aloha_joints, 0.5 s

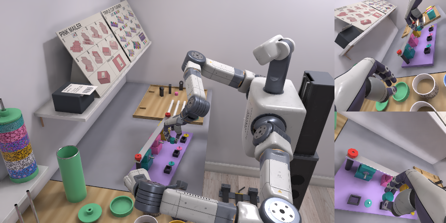R joints 109 -3 -97 103 78 -102 128, 438 91 153, 0 -1 -100, 91 -42 0, 16, tips 15 31 124, 24 61 125, 6 63 125, -10 43 56, -22 42 50. L joints 35 87 -29 90 137 -68 -66, 489 425 172, 17 -29 -94, -47 81 -34, 5, tips 15 -37 124, 24 -57 125, 6 -56 126, -10 -40 66, -22 -39 60. Torso joints 579. Base. Camera 290 1060 861, 15 -85 -50, -98 -18 1
[0.616, 1.512, -0.503, 1.574, 2.396, -1.184, -1.147, 0.05, 0.015, -0.037, 0.124, 0.024, -0.057, 0.125, 0.006, -0.056, 0.126, -0.010, -0.040, 0.066, -0.022, -0.039, 0.060, 1.900, -0.047, -1.691, 1.802, 1.364, -1.784, 2.232, 0.16, 0.015, 0.031, 0.124, 0.024, 0.061, 0.125, 0.006, 0.063, 0.125, -0.010, 0.043, 0.056, -0.022, 0.042, 0.050, 0.579, 0.000, 0.000, 0.000]

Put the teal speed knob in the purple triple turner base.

[0.616, 1.512, -0.502, 1.573, 2.398, -1.185, -1.147, 0.05, 0.015, -0.037, 0.124, 0.024, -0.057, 0.125, 0.006, -0.056, 0.125, -0.010, -0.041, 0.066, -0.021, -0.039, 0.060, 1.604, -0.079, -1.719, 1.783, 1.084, -1.848, 2.265, 0.01, 0.018, 0.051, 0.118, 0.022, 0.051, 0.122, 0.005, 0.052, 0.121, -0.010, 0.043, 0.055, -0.021, 0.041, 0.051, 0.578, 0.000, 0.000, 0.000]
